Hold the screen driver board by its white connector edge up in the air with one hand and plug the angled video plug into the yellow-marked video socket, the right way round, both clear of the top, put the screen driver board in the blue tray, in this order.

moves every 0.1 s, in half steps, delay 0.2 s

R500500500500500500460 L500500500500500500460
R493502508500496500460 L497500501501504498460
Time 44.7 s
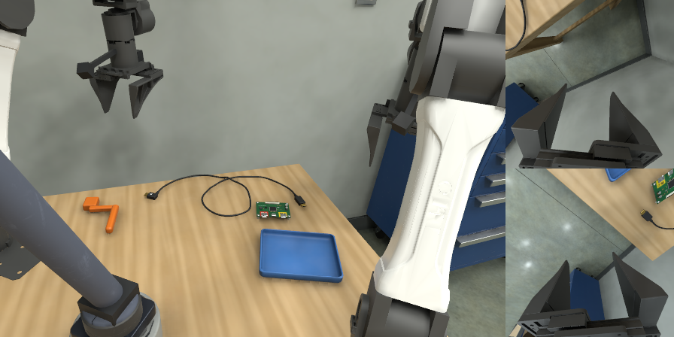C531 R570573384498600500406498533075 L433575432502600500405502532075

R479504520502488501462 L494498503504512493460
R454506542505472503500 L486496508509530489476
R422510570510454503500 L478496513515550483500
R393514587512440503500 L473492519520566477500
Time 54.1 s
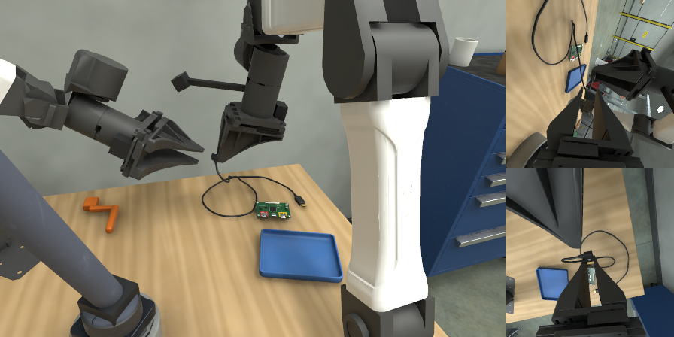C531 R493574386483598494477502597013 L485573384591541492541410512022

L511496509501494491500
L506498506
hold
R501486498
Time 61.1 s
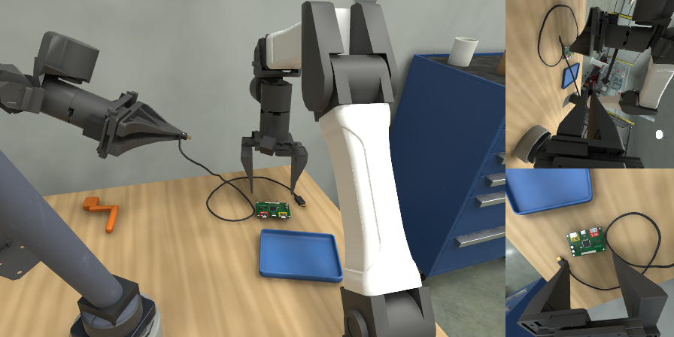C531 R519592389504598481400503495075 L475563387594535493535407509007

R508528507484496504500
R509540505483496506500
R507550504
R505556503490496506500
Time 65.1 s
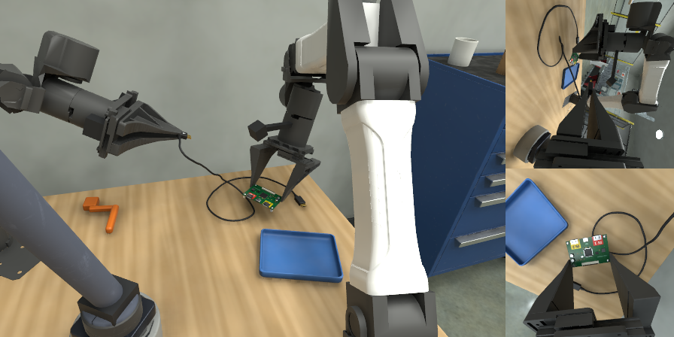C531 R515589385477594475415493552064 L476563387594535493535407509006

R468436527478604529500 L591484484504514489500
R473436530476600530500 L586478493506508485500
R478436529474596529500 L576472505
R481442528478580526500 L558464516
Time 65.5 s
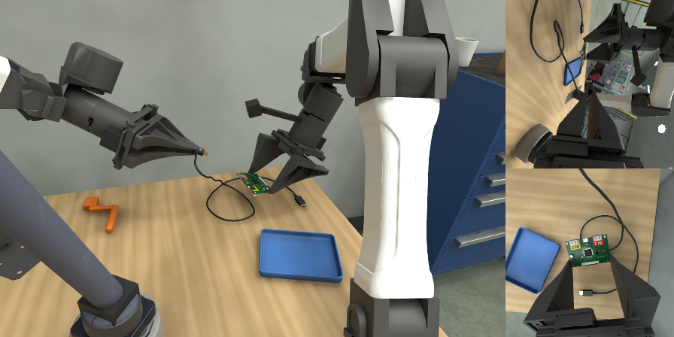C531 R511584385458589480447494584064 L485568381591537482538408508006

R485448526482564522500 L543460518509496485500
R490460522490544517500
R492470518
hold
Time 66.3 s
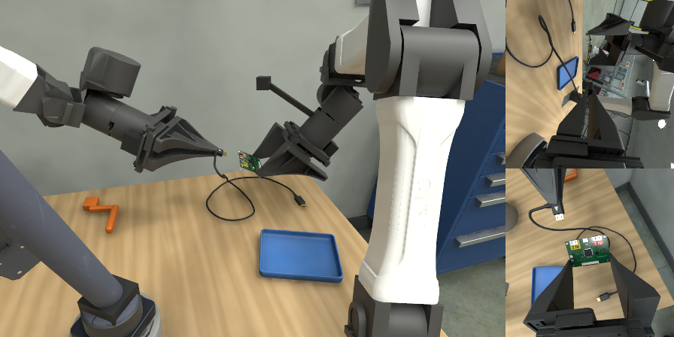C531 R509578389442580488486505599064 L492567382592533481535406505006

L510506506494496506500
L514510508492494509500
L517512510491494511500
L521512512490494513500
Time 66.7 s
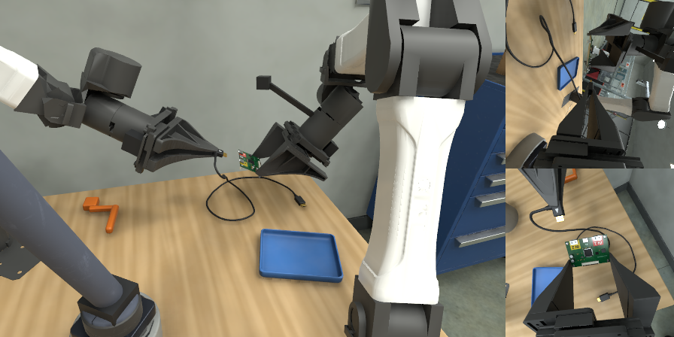C531 R509577389441580488487505599064 L492568382592534481536407506006

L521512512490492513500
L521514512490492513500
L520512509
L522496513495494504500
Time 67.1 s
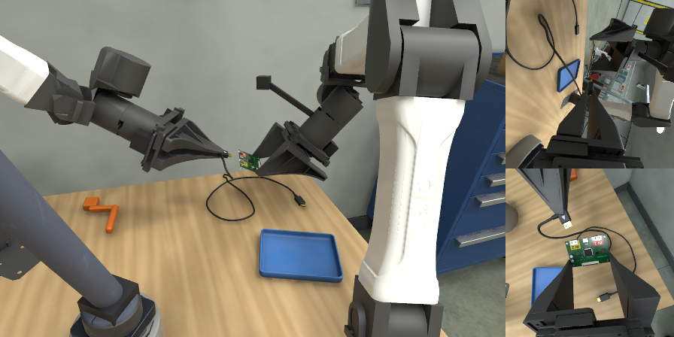C531 R509577389441580488487505599064 L494569383591537482539408509006

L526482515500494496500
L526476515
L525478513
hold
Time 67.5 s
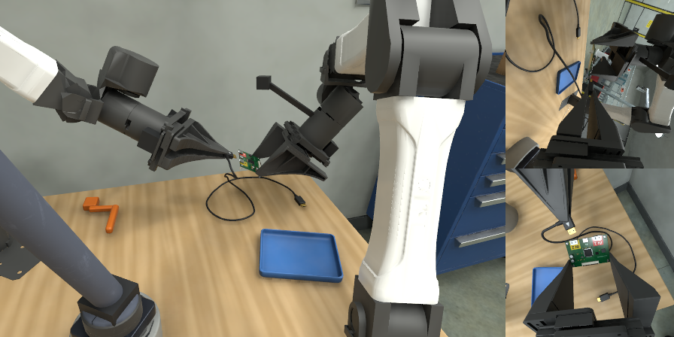C531 R509577389441580488487505599064 L496570384591538483540409512006

hold
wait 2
L510488506499506497500
L504496505495514501500
L502498504490526501500
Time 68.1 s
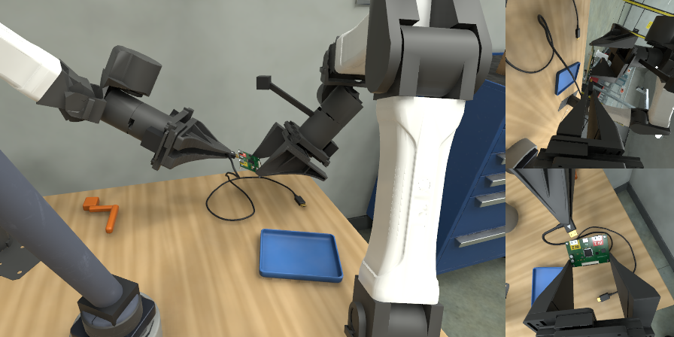C531 R509577389441580488487505599064 L497570384591538483540409512006

L500498500486536501500
L499500495485538503500
L497500485486536501500
L498498480488530500500
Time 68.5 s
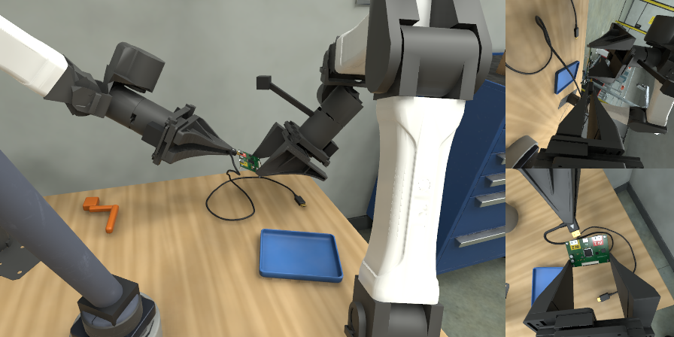C531 R509577389441580488487505599064 L497569387590538478541410512006

hold
hold
hold
hold
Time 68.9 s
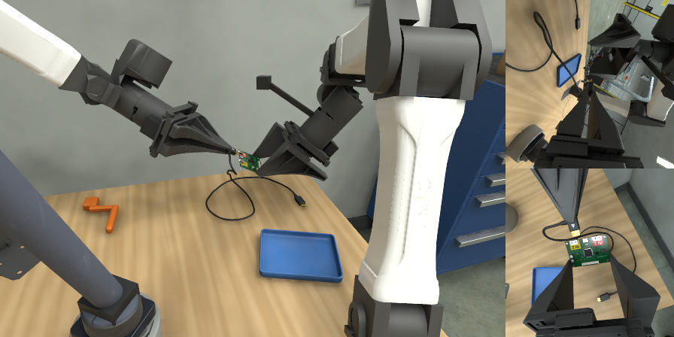C531 R509577389441580488487505599064 L497569386586536465542410511006

hold
R499482506 L503494502497502501500
R496482507504504505500 L503494502497498498500
R493478508503504506500 L504492505496498500500
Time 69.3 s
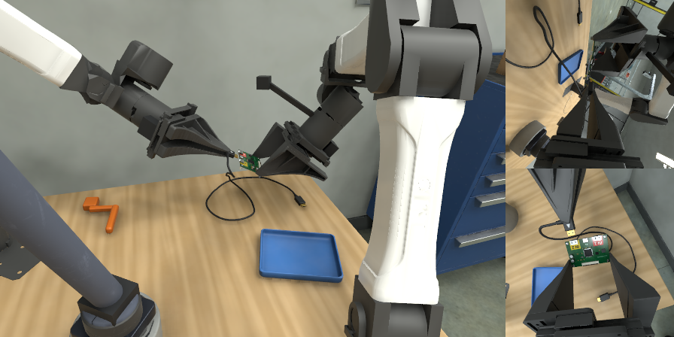C531 R509577389441580488487505599064 L496569384585536462543410511006

R493476508502506508500
R490474508501508510500
R489474510501508510500 L504492505
hold
hold
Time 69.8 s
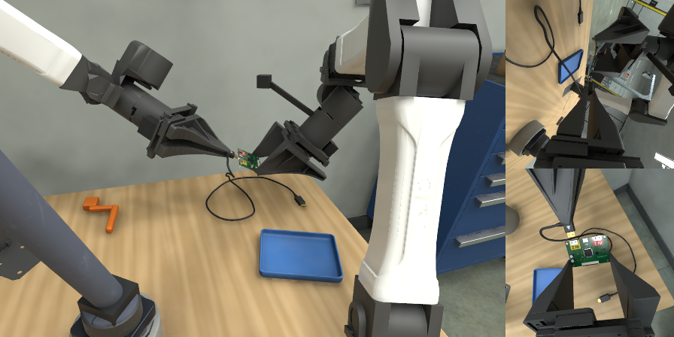C531 R508577389440579488488506599064 L496570384585536462543411512006

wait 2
R499484506505502503500 L504492505501500498500
R502488504507500500500 L505490503505502496500
R504490505509498501500
R505490503510496499500
L504488505508502495500
R505492503510494499500
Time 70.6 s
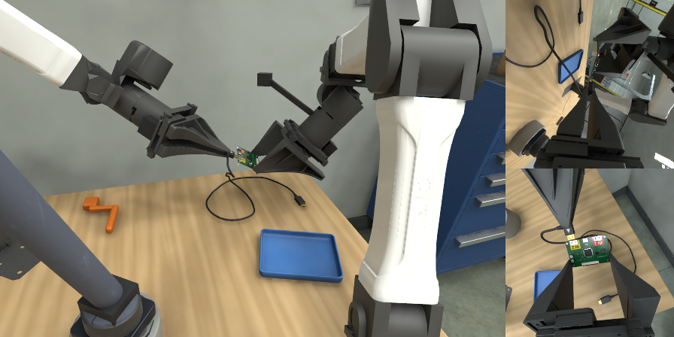C531 R508576389439578488489506599064 L496570384585536462543411512006

hold
R505492503510496499500
hold
hold
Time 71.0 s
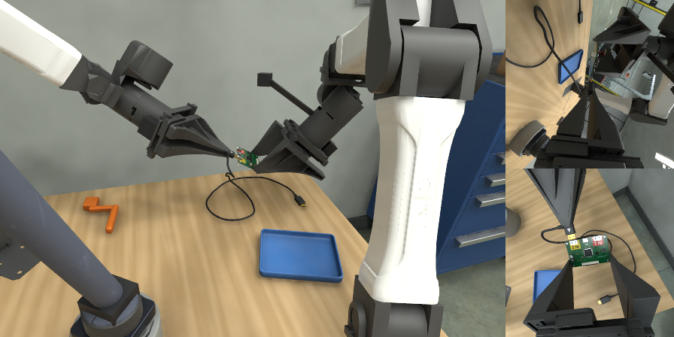C531 R508576389439578488488505599064 L496569384585536462543411512006

hold
hold
R505492503508498498500
hold
hold
hold
hold
L505488503508502495500
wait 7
R501488503509498501500 L506488506508502495500
R498484503510496503500
R490476501509496508500 L504490500508504495500
R481468500506496513500 L505494496505504496500
R469454498502500520500 L505498496503502499500
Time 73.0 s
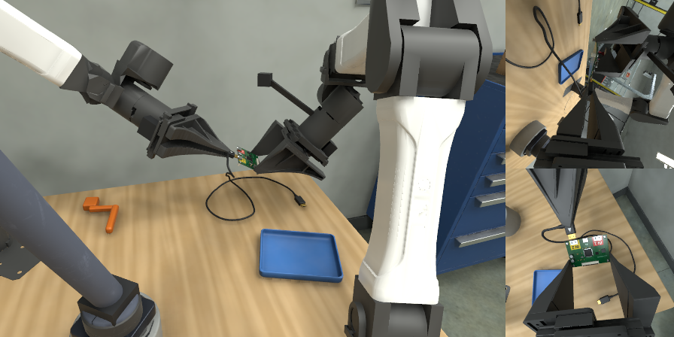C531 R508576389439578489487504599064 L496569384585536462543410511006

R457438498497504528500 L505502499500500500500
R443420494496504537500 L512508503499498502500
R427400490495504548500 L521514508501496503500
R416382485492504556500 L531522511502494504500
R406366482490504564500 L539528513504492505500
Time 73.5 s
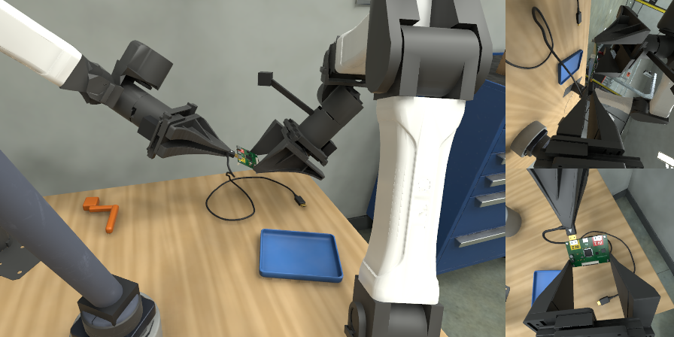C531 R507575389437577488487505599064 L497569384585536462542410510006

R403360480491502567500 L541530513
R398354479490502568500 L541530513
R397352478491502571500 L538526511506492506500
hold
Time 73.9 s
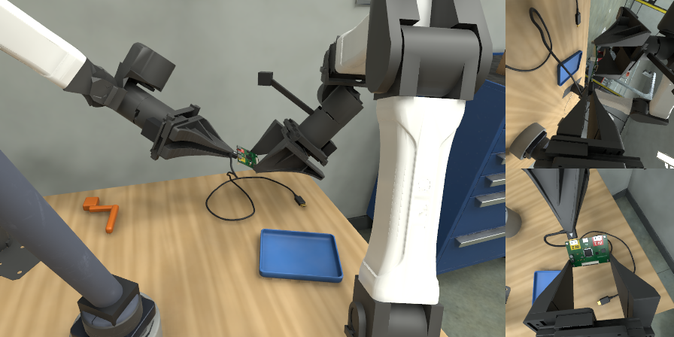C531 R507575388437577488487505599064 L498570384585536462542410510006

hold
R391346480
R393350481490504576500 L528516512
R407370484492504565500 L524514510507494504500
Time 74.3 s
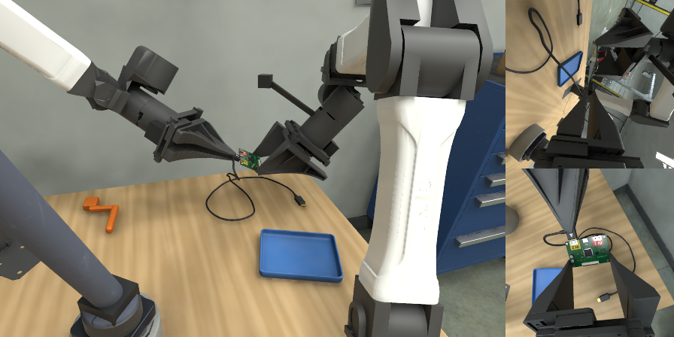C531 R508577389440579488487505599064 L499571384585535461542410511006

R423392489495502553500 L519508507505496503500
R440416492497502540500 L516504505503498502500
R456438495499502530500 L511500502503500499500
R475460499501502517500 L505496499501502498500
R494480503503502506500 L502492497499502497500
R510496506505502496500 L500490496499504497500
R523508509506500490500 L499486495
R525510508505500487500 L499486495499504495500
R519508507506500490500
R503494502504500498500 L501490494499504497500
R488480500501500505500 L504494493
R487478499
R487478499503500506500
L503494495501502498500
hold
hold
L502494497501502498517
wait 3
L500494496
L488492493498504499500
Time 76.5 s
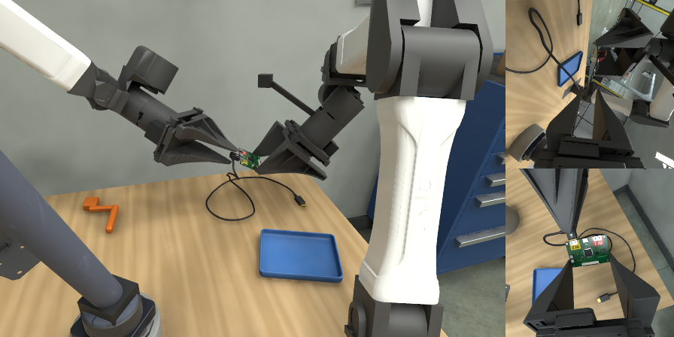C531 R508577389440579488487505599064 L499571384585535461542410511023

L472488488496504500500
R495480504506498501500 L455482490495502501500
R499482506510494499500 L442478496490498506500
R500486504515484495500 L442490524480484518500
R500488500523470493500 L447512550466468533500
R501490498532452489500 L452528569455456545500
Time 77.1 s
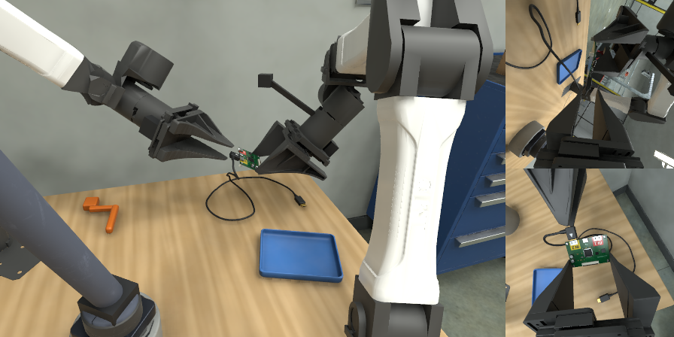C531 R508577389440579488487505599064 L496568385586535462541410512023

R502494492540436484500 L457526584449446551500
R504498489541426482500 L455530587446438552500
R507506483542422481500 L447544582441436556500
R512514477538416478500 L434552572439432557500
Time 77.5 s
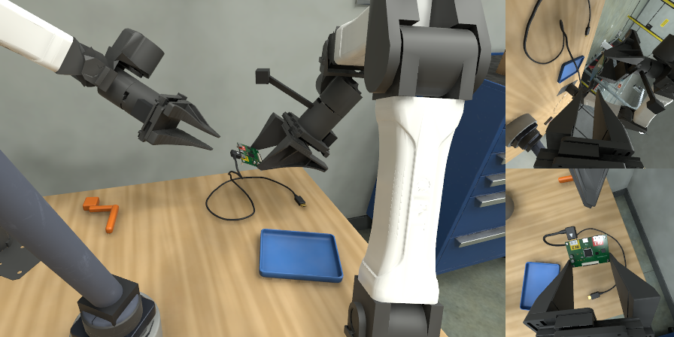C531 R508574390444582491473492596064 L490568393586541470549418530023

R512514472538412478500 L426550570436428557500
R513508470539408477500 L419542566437426556500
R514500469541406478500 L415536561438424554500
R513500466538406478500 L414532551440426550500
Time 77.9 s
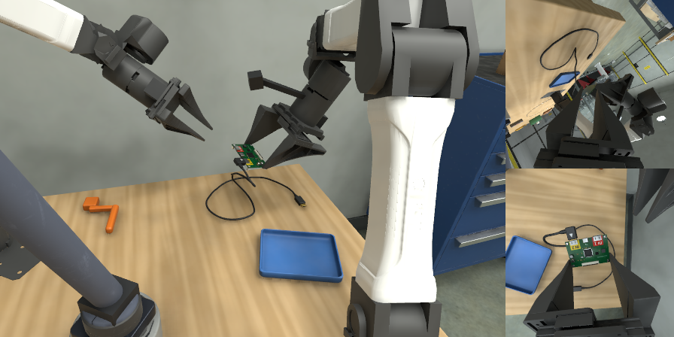C531 R508573389454588492442477578064 L484571405583553483551440561023

R515502463534408478500 L414530540444430548500
R518504457529406478500 L422526526451438543500
R522504455528404477500 L435522515460450537500
R520506458529402478500 L452518506470464527500
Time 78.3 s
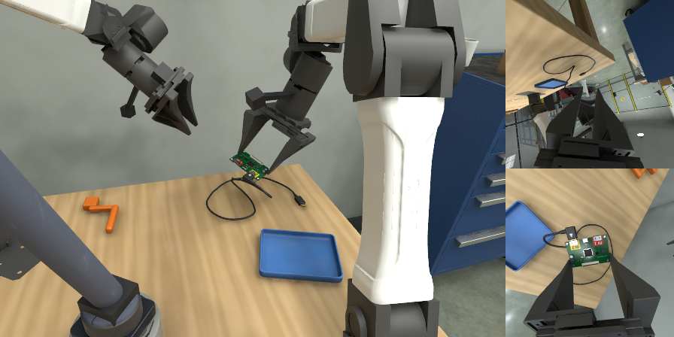C531 R508575384465593491414472544064 L475574415575565494537466587023

R520504463533402480500
R520504463530402481500
R523504465529404482500
R524504468526404483500
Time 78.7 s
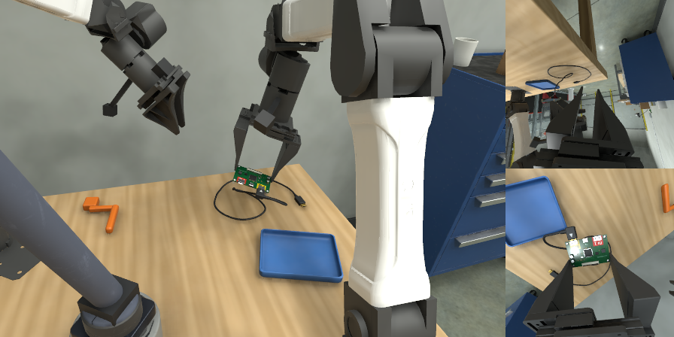C531 R508577379477597489403477501064 L469576416568573497523483596023

R527506467523402481500
R528508465520402482500
R528508465518400481500
R530508464517402482500
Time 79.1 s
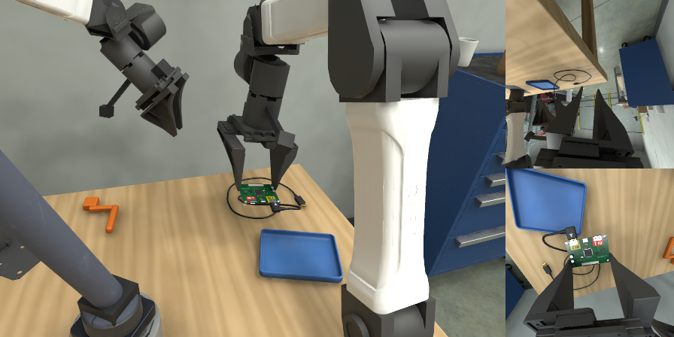C531 R510579372489599490410486459064 L468576416567574496522485596023

R533508468515404483500
R534508469515404483500
R537510469513402482500
R537512469513402482500
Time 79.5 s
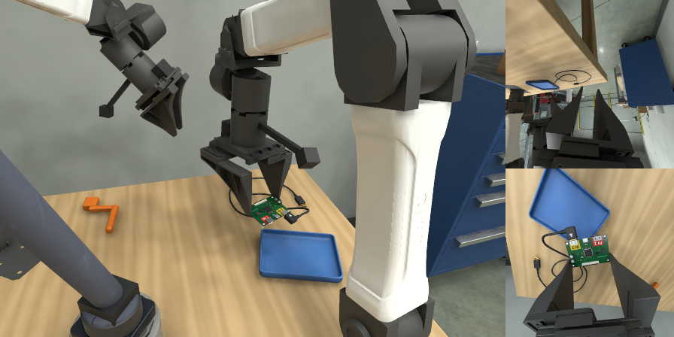C531 R513582364502600491436494424064 L468576416567574496522485597023

R537516473510406483500
R532524484511422486500
R523532497509440489500
R514538508507458492500
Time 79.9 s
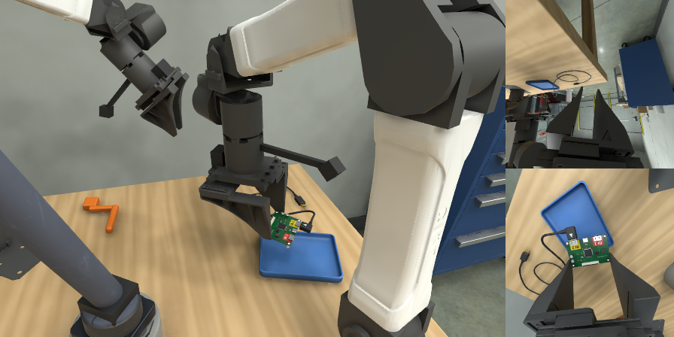C531 R518584356513599495474498404064 L468576416567574496522485597023

R505540515506474494500
R500530516
hold
hold
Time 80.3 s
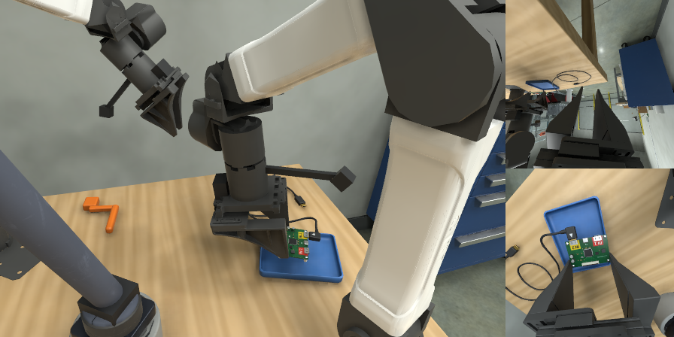C531 R522589353519598498496498400064 L468576416567574496522485597023

hold
hold
R504516505501492494500
R509522508502492489500
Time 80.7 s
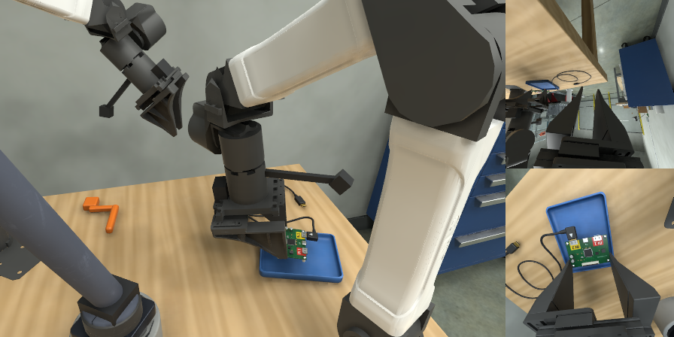C531 R521591355518598500498501400064 L468576416567574496522485597023

R513532510501490487500
R514542511502488485500
R511544509
R508540507
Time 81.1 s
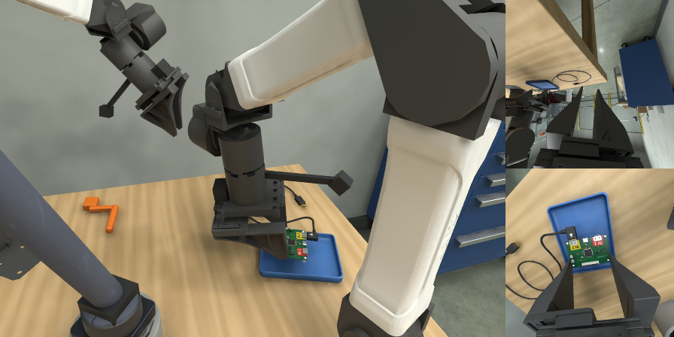C531 R522592355520598501499501400064 L468576416567574496522485597023

R502534508
R500528507
hold
hold
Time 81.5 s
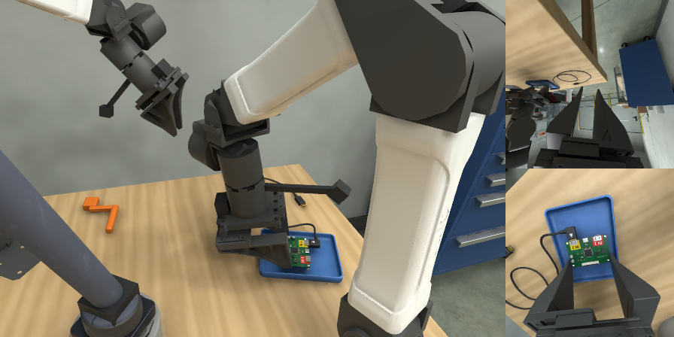C531 R523597355523597501502501400064 L468576416567574496522485597023

hold
R502514504500496496510
hold
hold
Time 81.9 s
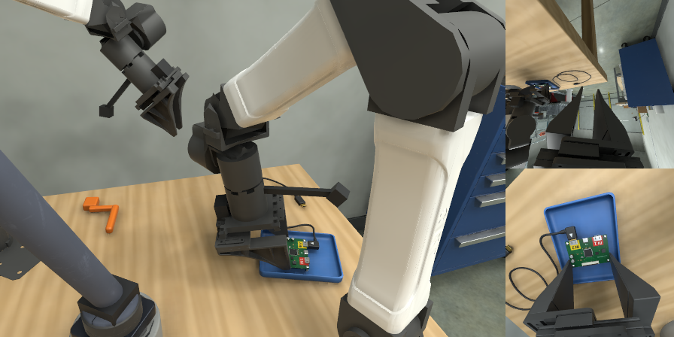C531 R523597356523597502502502400064 L468576416567574496522485597023

L491504507
R501500503501496498500
R499478506504496500500
R498458508506498501500
R496438507508500502500
R493412508
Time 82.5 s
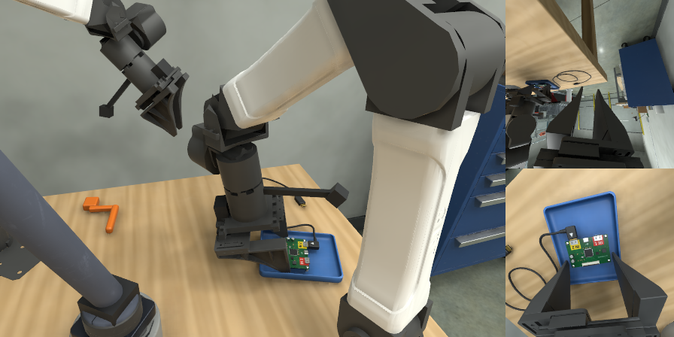C531 R523598356524597502502501400074 L468576416567574496522485597023

R492390505
R497380498
R502380489502502497500
R506392482499502495500
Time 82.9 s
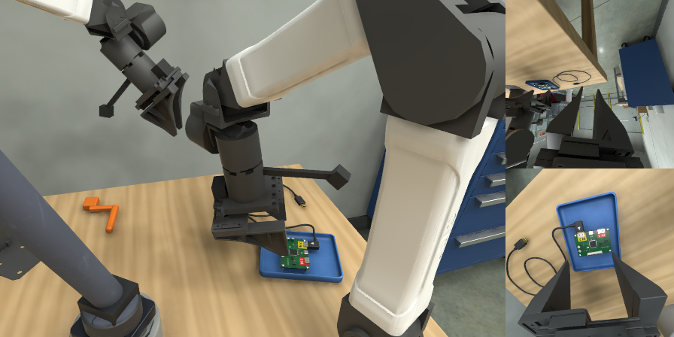C531 R521588358521598505502505400074 L468576416567574496522485597023

R507412476495502497500
R508434475
R507456476494502499500
hold
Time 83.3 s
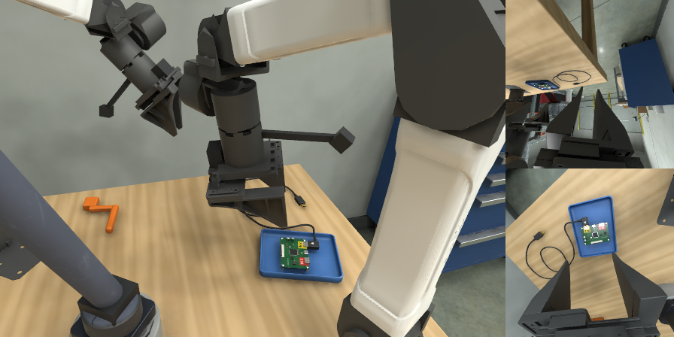C531 R520575358520598506502505400074 L468576416567574496522485597023

hold
hold
hold
hold
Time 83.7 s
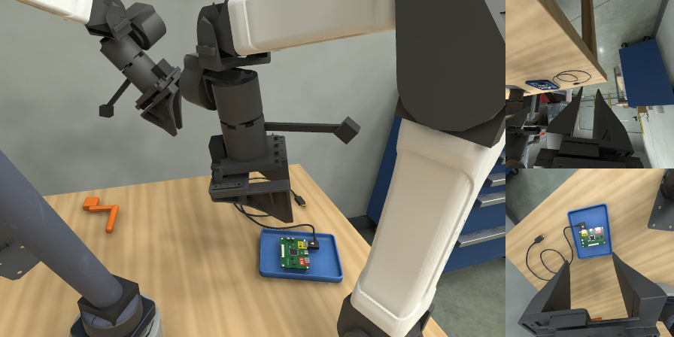C531 R522573356523597503502502400074 L468576416567574496522485597023

hold
hold
hold
hold
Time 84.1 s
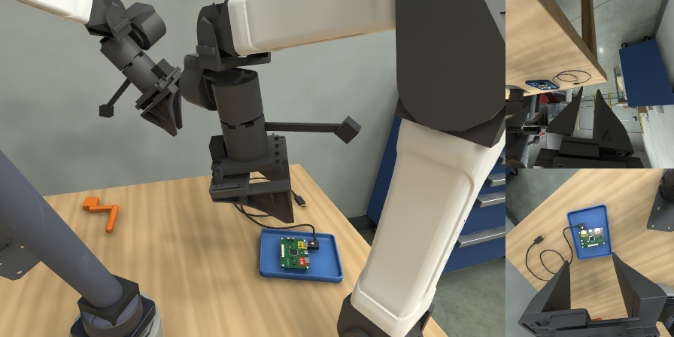C531 R522573356523597502501502400074 L468576416567574497522485597023

hold
hold
hold
